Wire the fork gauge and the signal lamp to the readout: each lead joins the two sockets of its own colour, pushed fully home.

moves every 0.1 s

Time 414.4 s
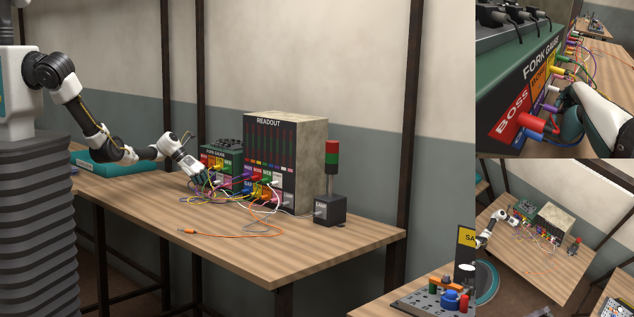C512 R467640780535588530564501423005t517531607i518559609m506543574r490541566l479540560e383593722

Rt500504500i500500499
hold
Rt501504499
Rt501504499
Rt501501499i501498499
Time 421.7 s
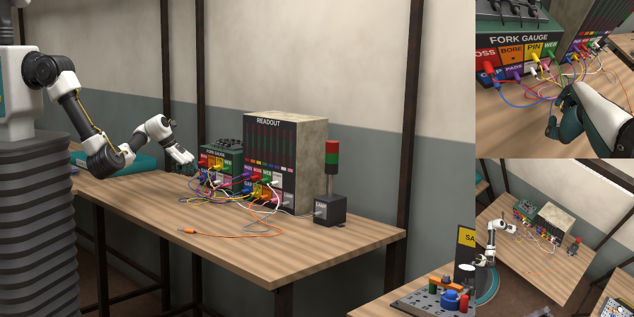C512 R449626755489596524596517479012t518528607i517566608m506543574r490540566l479539560e395592676

R504501487501465509500
R504501488502465509500
R504501488503467509500
R504501489504468508500
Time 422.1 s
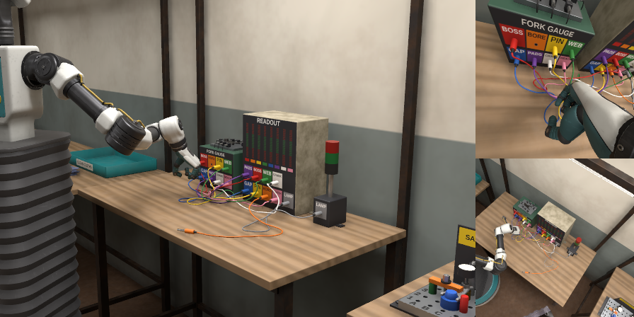C512 R449627748467593514592529528012t518528607i517566608m506543574r490540566l479539560e416565658

R505501489506468507500
R505500490507471505500
R505500492507475504500
R504500493507479503500
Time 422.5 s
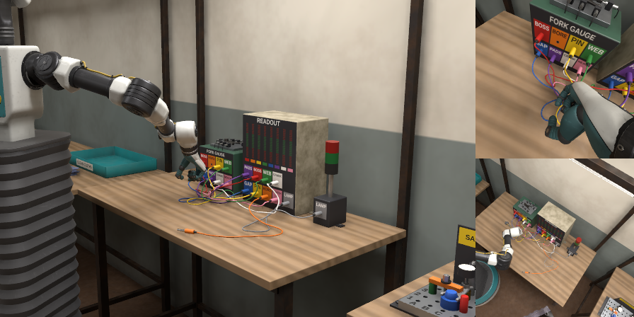C512 R450628744456590505572532562012t518528607i517566608m506543574r490540566l479539560e427540659

R503500493506482503500
R503499492506482502500
R501500492507481502500
R501500492507480501500
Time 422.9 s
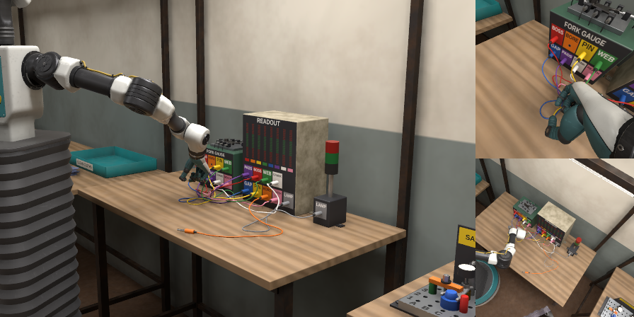C512 R452629740452588500548526584012t518528607i517566608m506543574r490540566l479539560e427541660

R501501491508478500500
R502500490509476500500
R502501489511475499500
R501501489512476499500
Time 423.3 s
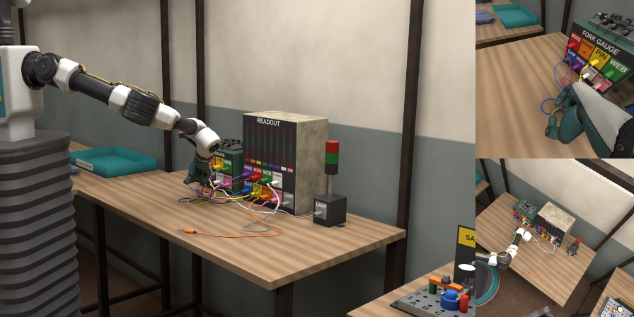C512 R454630736452588496517514597012t518528607i517566608m506543574r490540566l479539560e425550661

R501501489511478499500
R501500492509483500500
R500499495506489500500
R499499498503495500500
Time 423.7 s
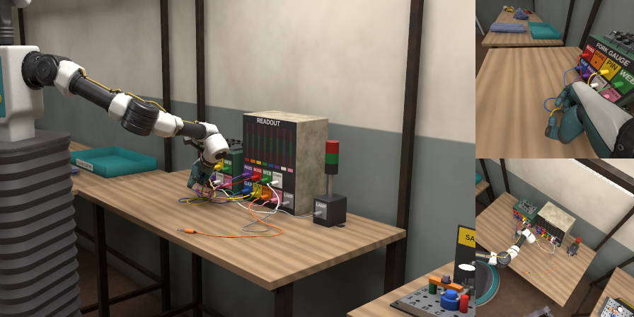C512 R455631733454589496493501600012t518528607i517566608m506543574r490540566l479539560e424556665

hold
hold
R499498499
B500500499
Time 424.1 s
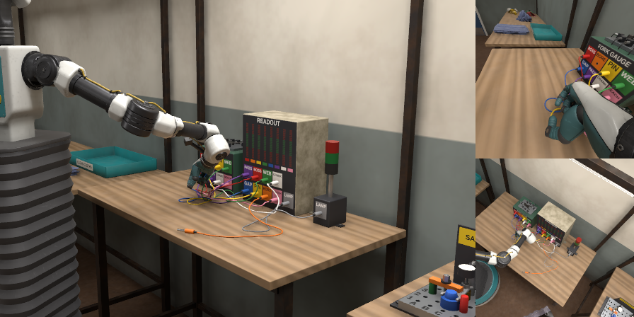C512 R455631732454589496492500600012t518528607i517566608m506543574r490540566l479539560e424557666

B500497492
B500493479
B500487463
R500499499500500500500 B499483450
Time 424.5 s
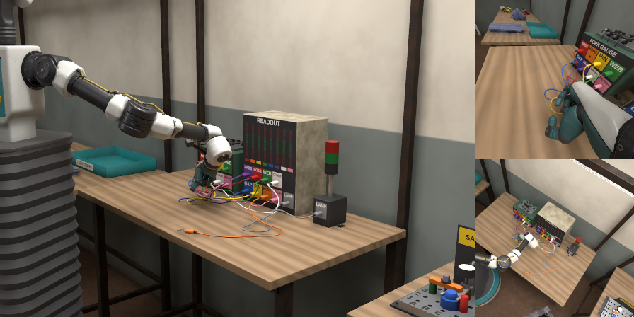C512 R459631720454589500499500600012t518528607i517566608m506543574r490540566l479539560e424557658

B498479439
B498476432
B498475427
B498475427
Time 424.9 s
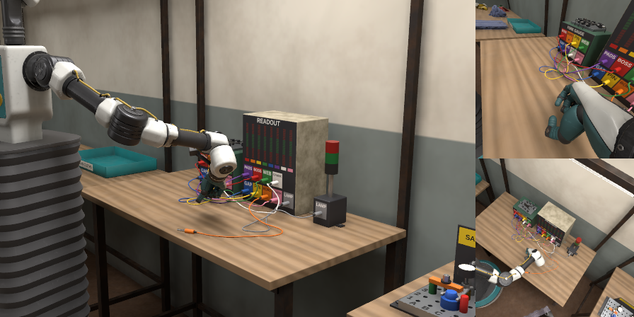C512 R468631688454589508517500599012t518528607i517566608m506543574r490540566l479539560e421557632

B498476431
B499478437
B499482447
B499487460
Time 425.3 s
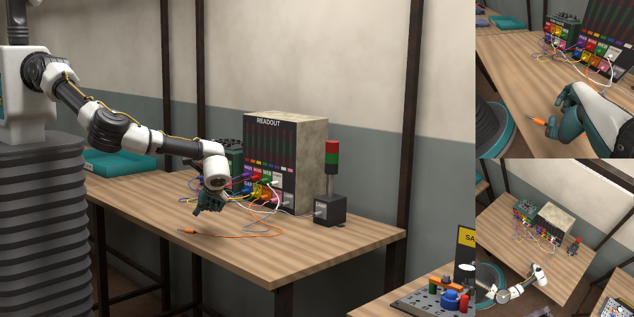C512 R470631654457589516535500594012t518528607i517566608m506543574r490540566l479539560e413557608

B499491474
B500496489
hold
hold
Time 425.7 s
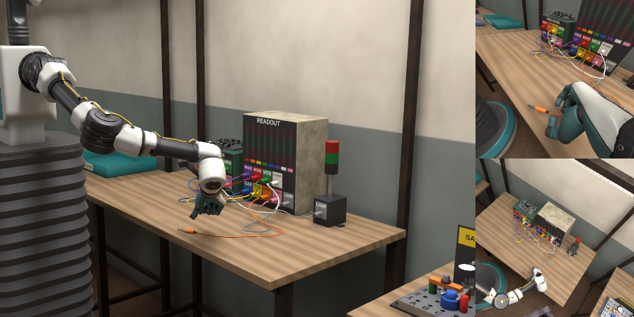C512 R469631646458589518540500592012t518528607i517566608m506543574r490540566l479539560e410556602

hold
hold
hold
hold
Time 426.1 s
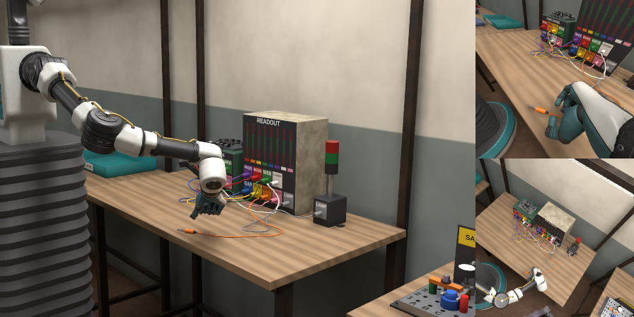C512 R469631646457589518540500592012t518528607i517566608m506543574r490540566l479539560e411557602

hold
hold
R493505507
R488513513
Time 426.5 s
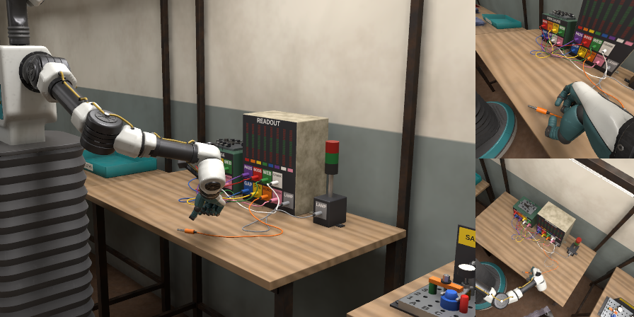C512 R468633648457589518539500592012t518528607i517566608m506543574r490540566l479539560e410557602

R484520517500500499500
R484522518
R487525514
R493525508
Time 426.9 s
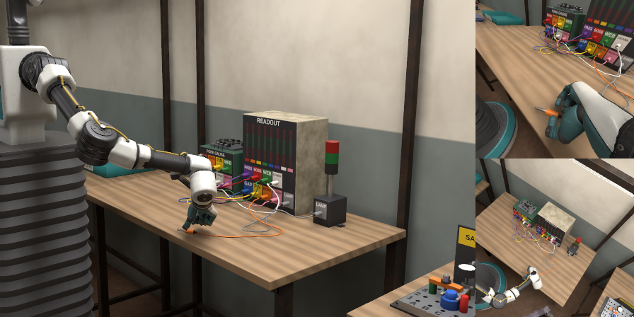C512 R463642653458589518539500592012t518528607i517566608m506543574r490540566l479539560e406565604

R498520503
R499513501
R500505501
R499500501
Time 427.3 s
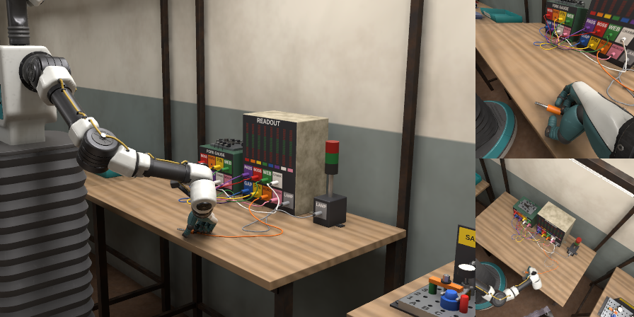C512 R463648654458589518540500592012t518528606i517566608m506543574r490540566l479539560e405571608

hold
hold
hold
R500499500t500503500i501495500
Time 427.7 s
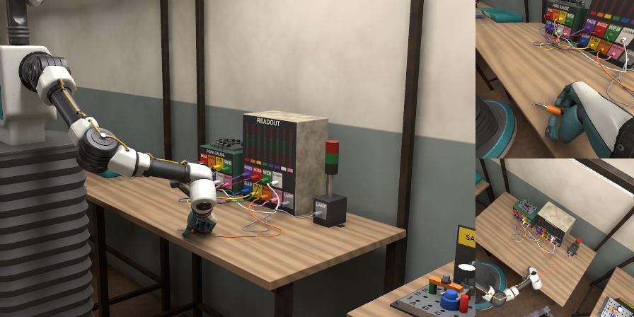C512 R463648654458589518540500592012t518528606i517566608m506543574r490540566l479539560e405571608

hold
R500499500i501495500
Rt499503500i500495500
Ri500495500
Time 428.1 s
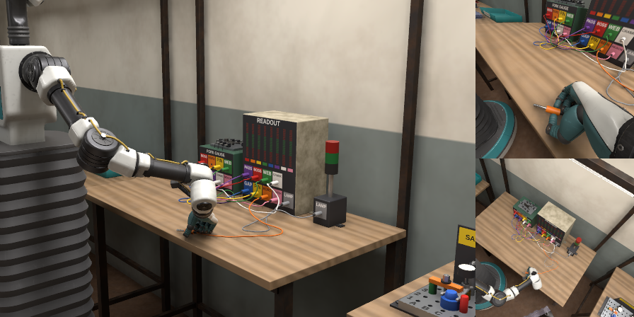C512 R463648654458589518540500592004t518532606i518559608m506543574r490540566l479539560e405571608

Rt499503500i500495500
Rt500501499i500498499
Rt500506497i501494496m500500498r500500498l500500498
Rt501510494i502490493m500500497r500500497
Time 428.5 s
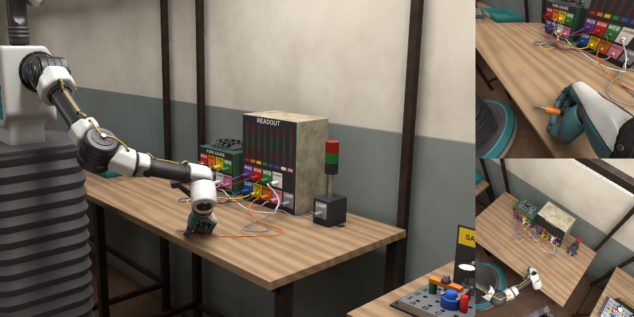C512 R463648654458589518540500592002t518533606i518557607m506543573r490540565l479539559e405571608

Rt501509496i502491495m500500497r500500497l501500497
Rt501504498i501495498m500500497r500500497
Rt500502499i501496499m500500497r500500497l501501497
Rm500500497r500500497
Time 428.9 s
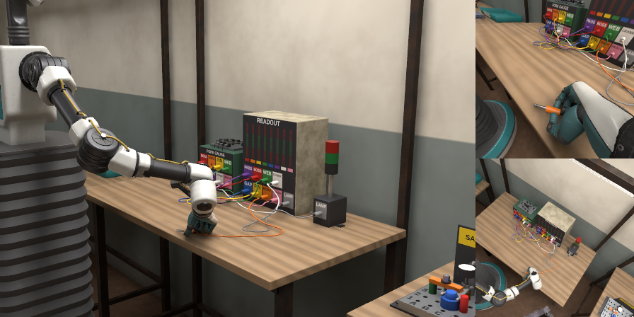C512 R463648654458589518540500592002t518534606i519557608m506544569r490540561l479540555e405571608

Rm500500497r500500497l500500498
R499492501499502500500t500504497i501494496m500500497r500500497l500500498
R500479501498504500500m500500497l500500498
R503473502495510502500t500507497i501491496m500500497r499501498l500501498
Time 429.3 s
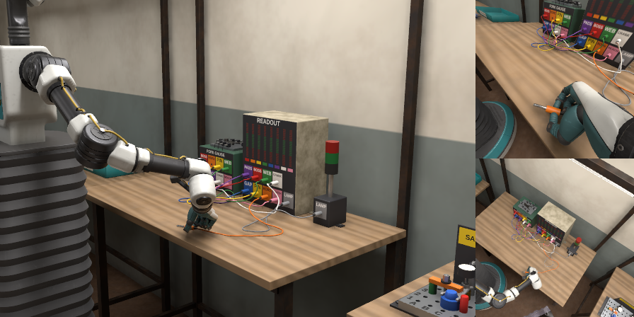C512 R463643654459589518543502590001t518534606i519558607m506544565r491540558l479540553e405567605

R505476504491519504500m500501498
R506483505489526505500
R506489506490527505500m500501499r500501499l500501499
R505492506492526504500
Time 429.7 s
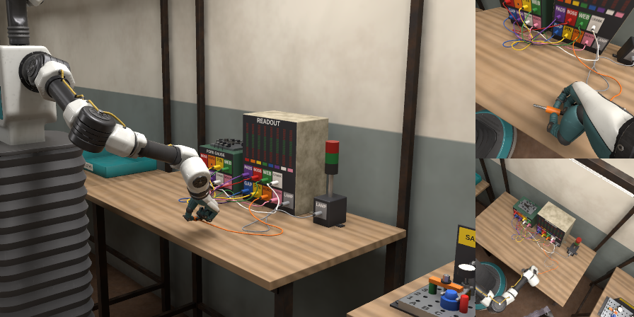C512 R466638656459589520571517568002t518534606i518557608m506545563r490542557l478542552e406555597

R505494505494524502500r500501499
R504494504495523501500r500502499
R504495504495522500500
R504494504495521499500
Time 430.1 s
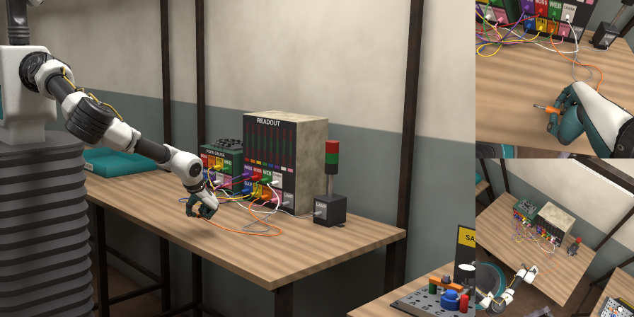C512 R468636657466590525589522541002t518534606i518557608m506545563r490543556l478542551e405549594

R503494505496521498500
R503494505497522498500
R504495505498524497500t501508496i502491495
R506494505499528495500t501507496
